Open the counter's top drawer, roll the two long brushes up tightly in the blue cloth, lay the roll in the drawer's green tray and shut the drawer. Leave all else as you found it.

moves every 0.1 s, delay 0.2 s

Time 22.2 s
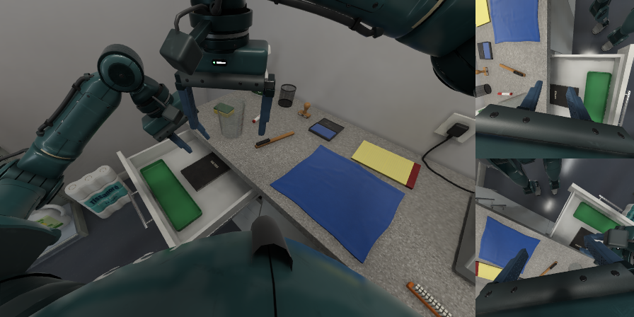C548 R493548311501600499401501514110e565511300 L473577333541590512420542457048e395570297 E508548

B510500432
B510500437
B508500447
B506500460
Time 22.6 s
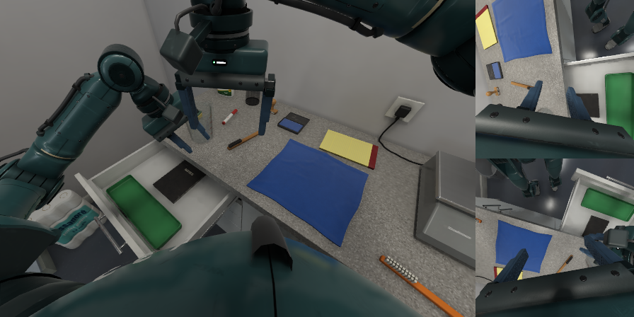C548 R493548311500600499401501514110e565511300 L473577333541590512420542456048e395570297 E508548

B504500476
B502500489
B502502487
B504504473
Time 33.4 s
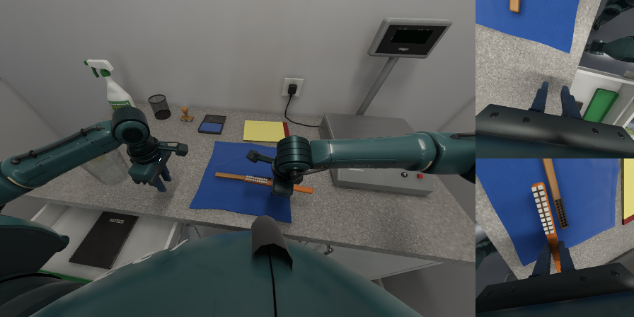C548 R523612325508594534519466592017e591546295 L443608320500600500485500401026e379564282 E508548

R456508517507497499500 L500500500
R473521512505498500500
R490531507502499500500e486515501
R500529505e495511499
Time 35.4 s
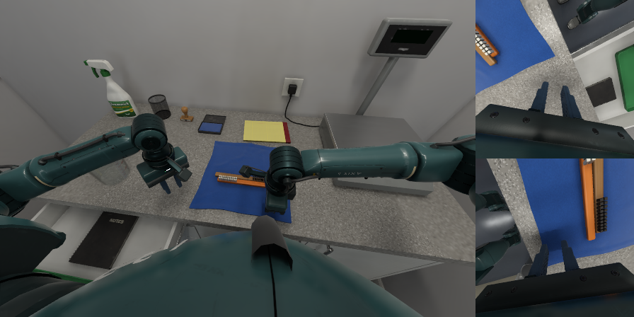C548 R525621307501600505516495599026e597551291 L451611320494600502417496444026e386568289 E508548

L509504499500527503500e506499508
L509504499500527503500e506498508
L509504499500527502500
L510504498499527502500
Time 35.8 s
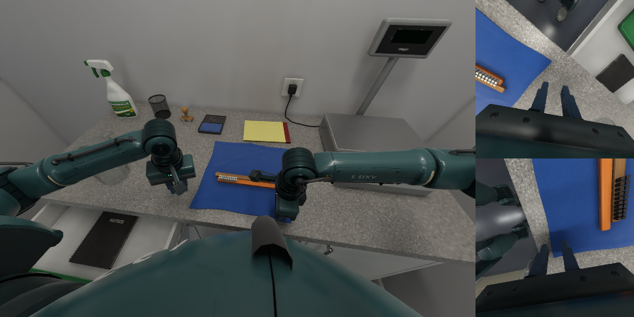C548 R527621304500600500516500599026e600552289 L454613319492600505403493476026e388568291 E508548

L510504499499527502500
L509504499499527501500
L509504498498527500500
L510504497498527500500
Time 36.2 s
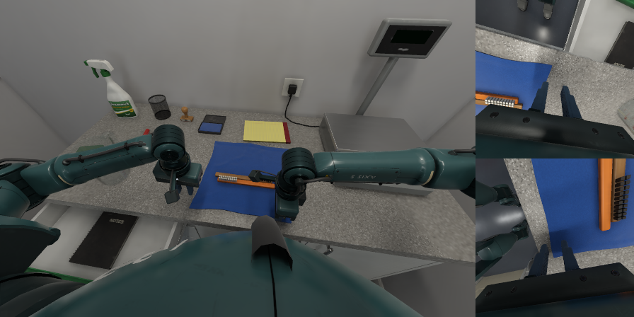C548 R527622304500600500516500599026e600552289 L458615319491599508402490517026e391569294 E508548

L510504497498526500500
L510504497498526500500
L510504497498527500500
L510504497497527500500
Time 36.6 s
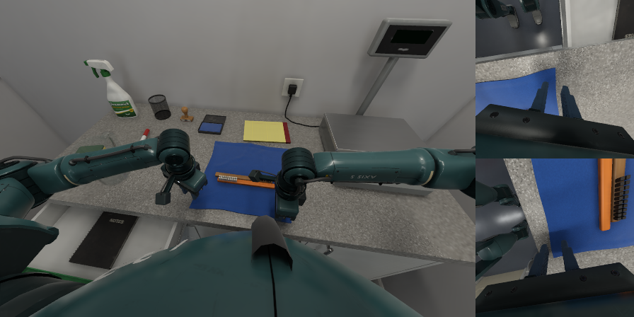C548 R527622304500600500516500599026e600552289 L463617317495600507419491558026e393569296 E508548

L509504497497527500500
L509504497498527500500
L510504497498527499500
L510504496497527499500
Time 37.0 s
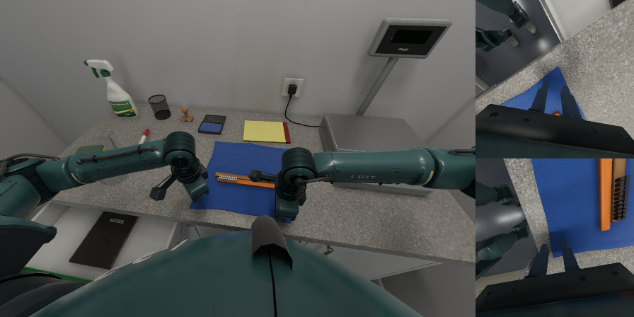C548 R527622304500600500516500599026e600552289 L467618316497600505449494586026e395569297 E508548

L509504496498527500500e505496507
L509504496498527500500
L509504496498526500500
L509503496498524500500
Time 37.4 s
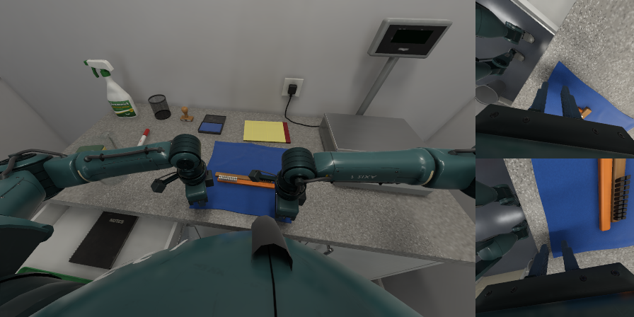C548 R527621304500600500516500599026e600551289 L471620314499600503482497598026e396568299 E508548

L507503497498520500500
L504502498499511500500
hold
hold
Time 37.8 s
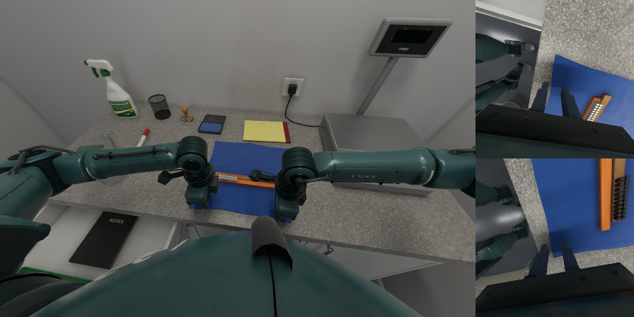C548 R527621304500600500516500599026e600551289 L474621313500600500515500599026e399567302 E508548

L500500500500500500500
hold
L500501501
R500505501 L500505502
R500510501 L500509504
R500512501 L500511505
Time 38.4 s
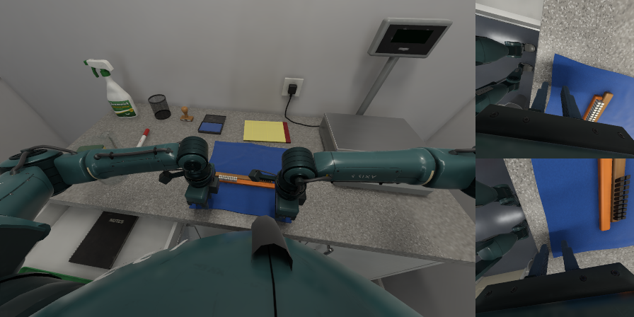C548 R527622304500600500516500599026e600552289 L474622313500600500516500599026e400568302 E508548

R500511501 L501511505
R500508501 L501508503
R500505501 L500504501
R500503500 L500503500
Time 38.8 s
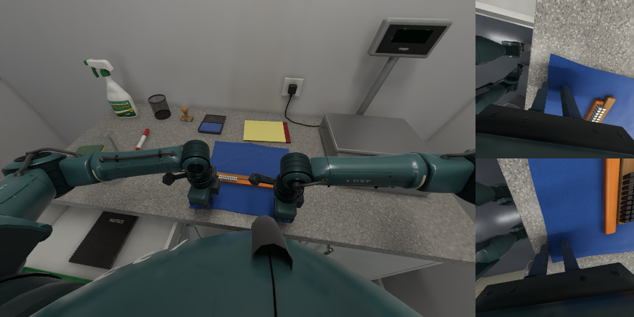C548 R527626305500600500516500599026e599554288 L474626315500600500516500599026e400569301 E508548

R500503500 L499503500
R500504500 L500502500
R500504500 L500502500
R500503500 L500503500
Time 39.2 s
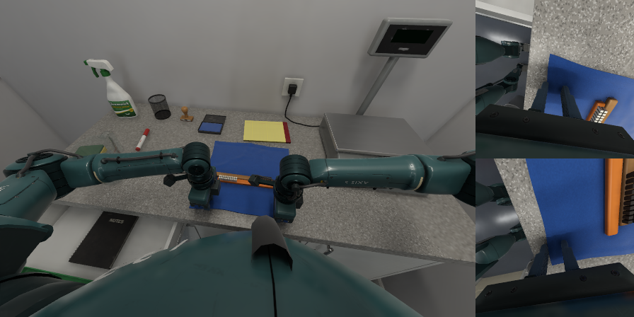C548 R527628305500600500516500599026e599555288 L474627315500600500516500599026e400570301 E508548

R500503500500500500493 L500503500500500500494
R500504500 L500503500
R500504501500500500490 L500502501500500500490
R500504501500500500490 L500502501
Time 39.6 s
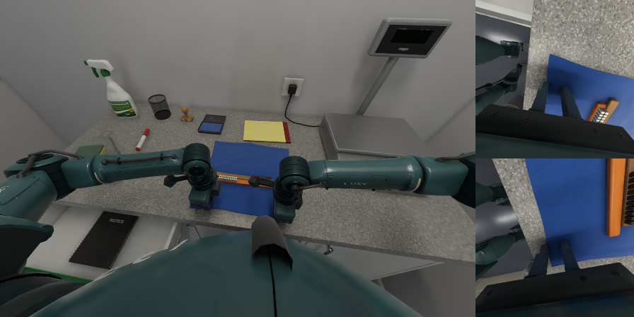C548 R527629305500600500516500599026e599555288 L474628315500600500516500599020e400570301 E508548

R501503502500500500490 L500503501499500500492
L500503502499500500492
R501503502499500500490
R501503501499500500492 L499503502
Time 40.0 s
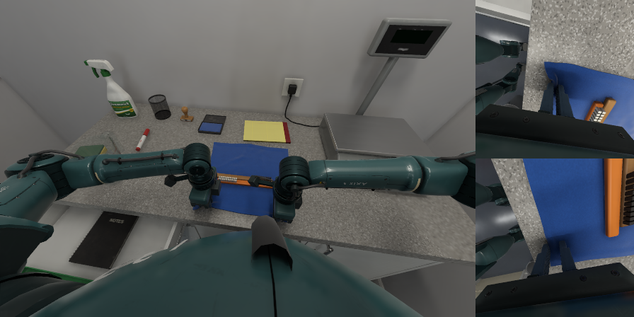C548 R527629306500600501515499599016e599555289 L475628316500600500516500599006e400570301 E508548

R501504501499500499495
hold
R501503501
R501503501500501500500
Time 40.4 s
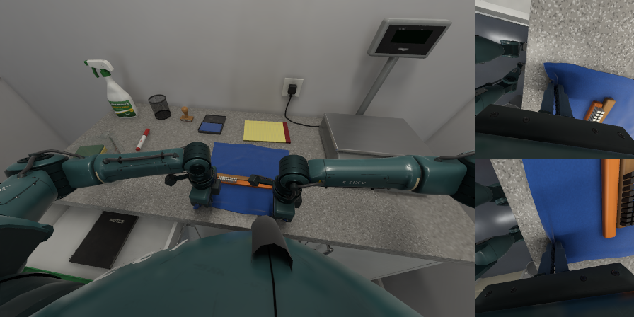C548 R527629306500600500515500599004e598555289 L475628316500600500516500599006e400570302 E508548

hold
R501503501500500500490
hold
R501503499 L499502500
R500502493 L498501493
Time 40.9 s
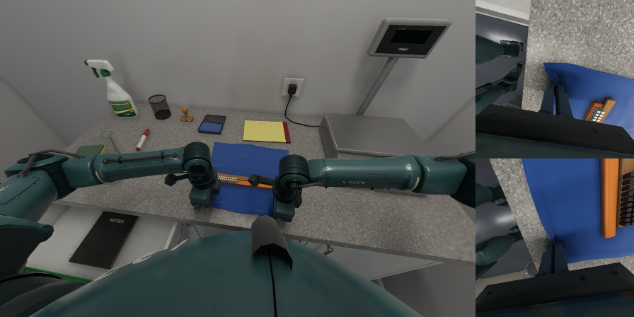C548 R527629306500600500516500599004e598555289 L475628316500600500516500599006e401570302 E508548

R499500485 L497499485
R498498478 L496497479
R497494478 L497494480500500500495
R499485492 L499485493
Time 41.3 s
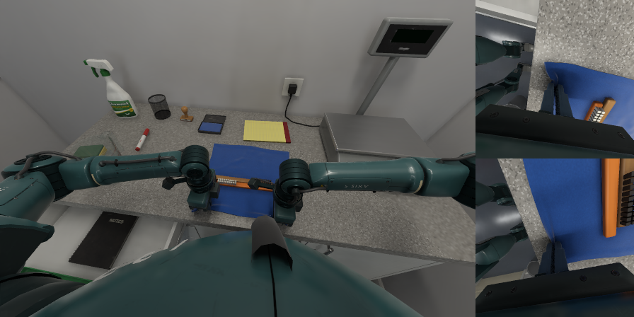C548 R527628302500600500516500599004e599556288 L474628312500600500516500599005e400570300 E508548

R502476508 L501476508
R504473521 L503472521
R505475529 L504476528
R505483535 L505484535
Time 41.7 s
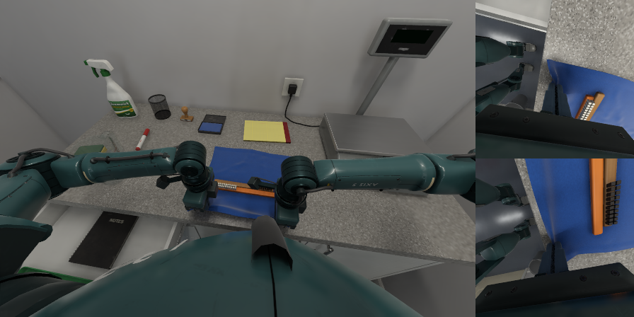C548 R527620302500600500516500599004e600551288 L474619312500600500516500599002e399567302 E508548

R506492538 L506492538
R506500537 L506499537
R505505534 L505505533
R504510528 L504510528
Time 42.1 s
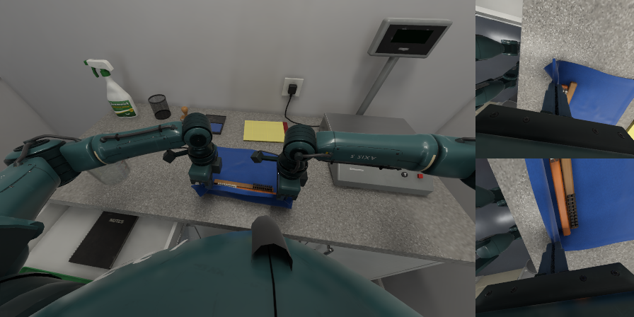C548 R529615316500600500516500599003e599548290 L476614326500600499516501599002e403564305 E508548

R504512523 L503513523
R503514519 L502514519
R503513516 L502512516
R502508509 L501508509
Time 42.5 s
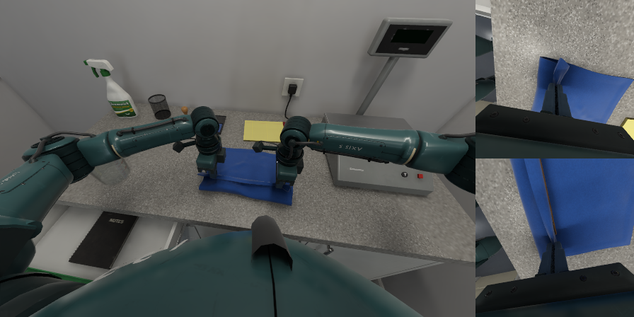C548 R531620328500600500516500599003e595550292 L478620338500600499516501599002e409565308 E508548

L500503503
R500500500
hold
hold
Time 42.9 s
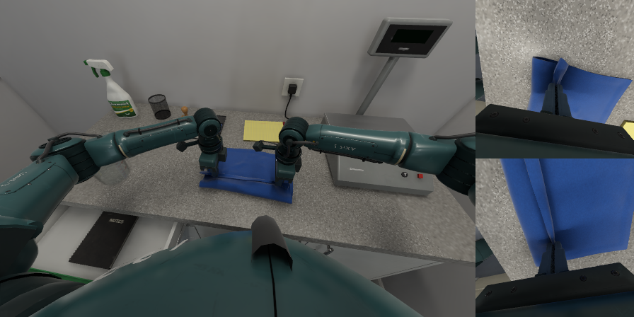C548 R531622331500600500516500599003e594551292 L478622341500600500516500599002e410566309 E508548

R500500500500500500522 L499500500500500500523
hold
L500500500
hold
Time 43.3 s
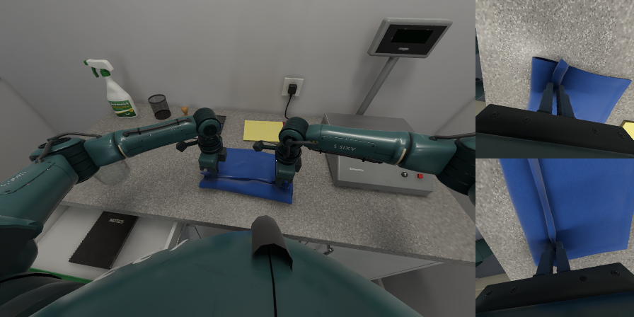C548 R531622331500600500516500599012e594551292 L478621341500600500516500599013e410566309 E508548

R500498500 L501499500
R500490500 L501490501
R500482504 L501481504
R502481517 L503481516
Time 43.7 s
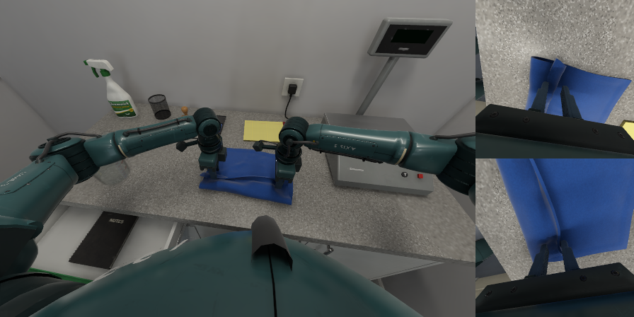C548 R531621331500600500516500599025e595551292 L478621341500600500516500599025e410566309 E508548

R505486532 L505487531
R506496544 L507497544e524490513
R507505550 L507505550
R508512550 L507511550
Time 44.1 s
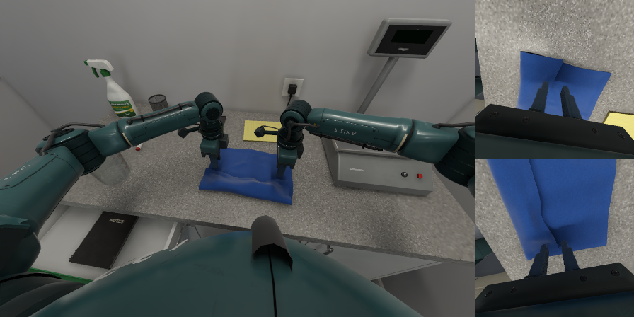C548 R533615340500600500516500599025e593548294 L480614350500600500516500599025e413563312 E508548

R507515548 L507515547
R506515538 L506515539
R504512527 L504512527
R502507514 L502507514
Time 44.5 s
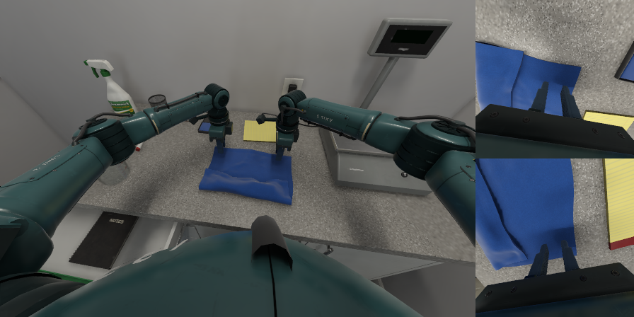C548 R536620361500600499516501599025e580550299 L483619371500600499516501599025e429560317 E508548

hold
hold
hold
R500502501 L500501501
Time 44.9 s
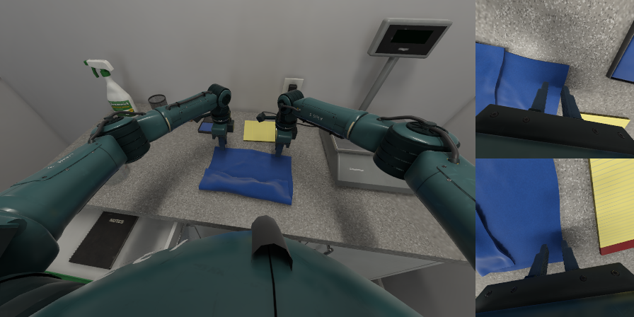C548 R537622366500600500516500599025e572552301 L484622376500600500516500599025e437560318 E508548

R501508503 L500505502
R501513505 L501509504
R501511504501500500500 L501512505
R500507501 L501511505
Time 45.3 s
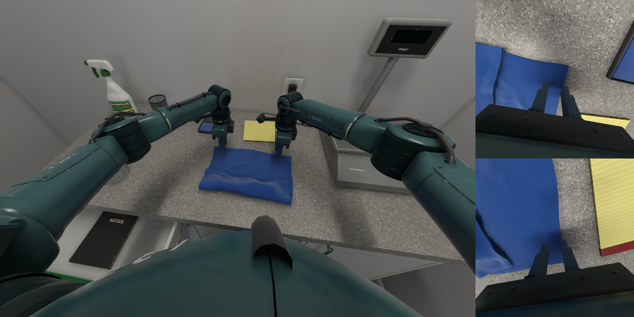C548 R537624367500600500516500599025e571553301 L484623377500600500516500599025e437560318 E508548

R500504500 L500508503
R500504500 L500504501
R499504500 L500503500
R500504500 L500503500
